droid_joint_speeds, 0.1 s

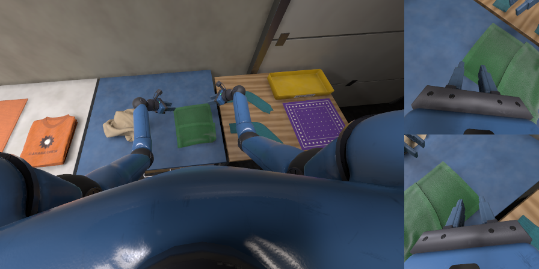R joints 5 24 64 43 -71 106, 652 -127 901, 35 61 -71, 87 -50 1, 34. L joints 8 20 69 43 -74 106, 630 143 899, 36 -61 -70, -86 -51 0, 35. Torso joints 761. Base. Head -6 67. Camera 88 -6 1663, 38 -4 -92, -11 -99 0

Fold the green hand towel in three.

[0.00, 0.01, 0.05, -0.01, -0.04, 0.04, 0.63, 0.00, -0.02, 0.11, -0.02, -0.06, 0.06, 0.63, -0.089, 0.000, 0.000, 0.00, 0.00, 0.00]
